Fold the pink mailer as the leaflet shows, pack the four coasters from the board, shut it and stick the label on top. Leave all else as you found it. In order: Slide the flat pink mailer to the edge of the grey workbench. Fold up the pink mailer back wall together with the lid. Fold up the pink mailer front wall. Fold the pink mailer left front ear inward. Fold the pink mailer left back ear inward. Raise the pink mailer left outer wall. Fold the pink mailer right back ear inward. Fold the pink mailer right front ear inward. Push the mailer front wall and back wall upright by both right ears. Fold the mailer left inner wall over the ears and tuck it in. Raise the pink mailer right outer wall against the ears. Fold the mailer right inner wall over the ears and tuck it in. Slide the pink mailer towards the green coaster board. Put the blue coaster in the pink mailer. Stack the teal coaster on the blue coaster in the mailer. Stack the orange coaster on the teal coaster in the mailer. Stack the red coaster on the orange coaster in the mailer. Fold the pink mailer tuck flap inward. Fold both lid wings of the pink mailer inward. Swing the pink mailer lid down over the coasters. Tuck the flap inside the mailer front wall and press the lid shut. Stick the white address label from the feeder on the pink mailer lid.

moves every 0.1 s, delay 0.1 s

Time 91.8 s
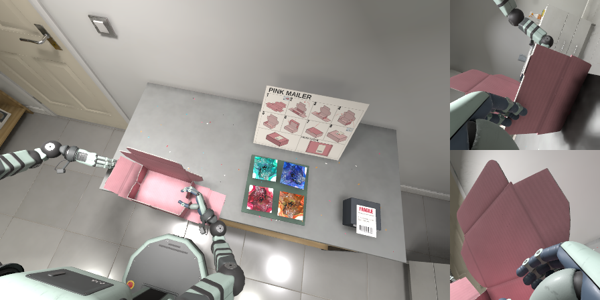C567 R456735300403500523522467592033t518518605i518563605m504564605r492565602e505696228 L374729336549586515417540538080t513510603i517418606m504411605r489412602e322649298

R502502500 L537492490t500494500i500503500m500505500r500506500e513485508
L536497488t500496500m500504500r500506500
L535502489t500493501i500505500
L534505489t500483500i500510500m500505500
L532506489500499501500t500500499i500499500m500501500
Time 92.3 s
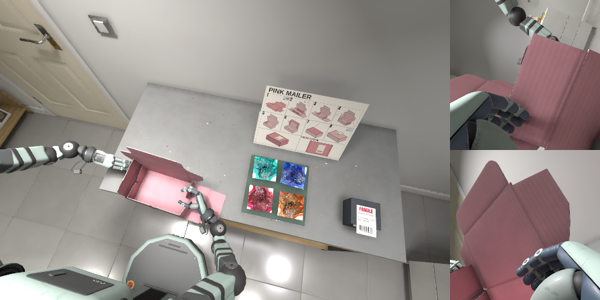C567 R456734300403500524522467592035t516516605i518563605m503564605r492564602e506695228 L395727331549586514418540540059t513496605i517425605m504423605r489423602e333642303

L529510490501499503500t500505499
L527513491502498505500
L525517490502497510500i501492500
L521518491503496513500
L511512495503497509500i501495499
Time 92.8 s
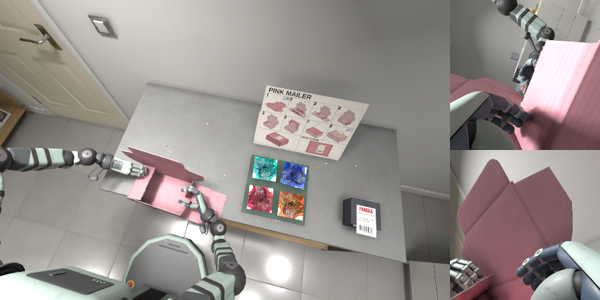C567 R456734300403500524522467592034t516517605i518563605m503564605r492565602e506695228 L408733327542589517414533538060t513498604i517425606m504424605r489423602e342640306

L503505498
hold
Li501500500
hold
Li501502501
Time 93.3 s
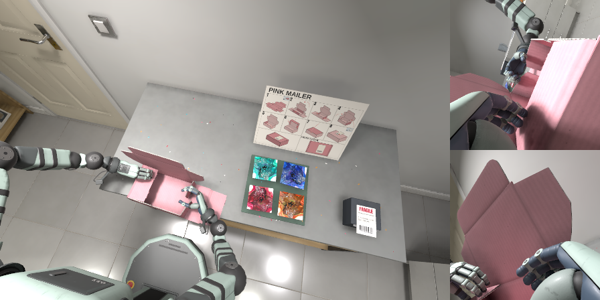C567 R456734300403500523522467592034t516517605i518563605m503564605r492565602e506695228 L411736326534592520410525537064t513498604i518419604m504424605r489423602e347639307

L501504499501499503500t500496500i500506501m500503500r500504500
L503511499503498509500t500492500i500509500m500507500r500507500
L504515499504497513500t500494500i500512500m500510500
L501516499504496513500t500495500i500512500m500505500r500505500
L498514499504496511500t500500501i500502500r500505500
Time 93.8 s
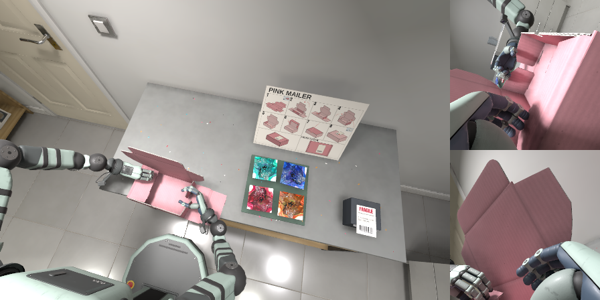C567 R456734300403500523522467592034t516517605i518563605m503564605r491565602e506695228 L411740325521594525407512534051t512493604i518428605m504431605r489429602e354636308

L497512500503497508500t501493500i500501500
L497510501502498506500t500493500i500502501r500503500
L497507501t500492499i500504500m500502500r500502500
L498504500t500494499i500505500m500503500r500504500
Li500505500m500504500r500504500
